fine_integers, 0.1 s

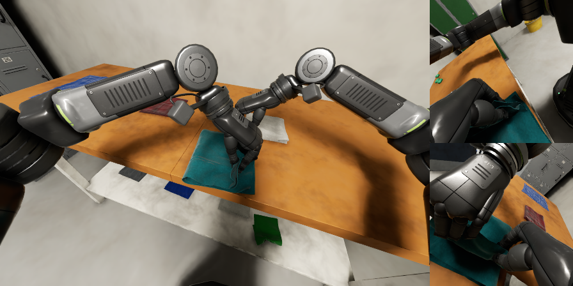R 522 -164 934, -6 11 -99, 37 92 8, 0, tips 17 40 125, 23 52 126, 8 50 127, -13 47 121, -27 49 110. L 410 -118 933, -6 0 -100, 43 90 -2, 0, tips 14 -42 126, 21 -53 126, 2 -50 126, -12 -47 122, -28 -49 109. Head -10 30. Camera 205 -17 1212, 71 -15 -69, -16 -99 4
52191,-16399,93406,-5753,-30002,-1531,0,1740,3956,12541,2310,5210,12615,831,5013,12717,-1253,4697,12120,-2717,4914,10957,40989,-11783,93275,-6884,-30066,125,0,1398,-4222,12552,2141,-5292,12641,152,-4959,12605,-1228,-4721,12187,-2761,-4899,10922,-1707,5192

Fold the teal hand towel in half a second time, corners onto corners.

52103,-16393,92678,-5764,-30005,-1277,0,1945,7506,10764,1885,3318,11720,458,3713,12061,-1249,4676,12110,-2708,4911,10958,40892,-11835,92566,-6876,-30051,-20,0,1938,-7907,10767,1907,-2976,11599,460,-3941,12063,-1228,-4725,12191,-2759,-4946,10918,-1732,5194
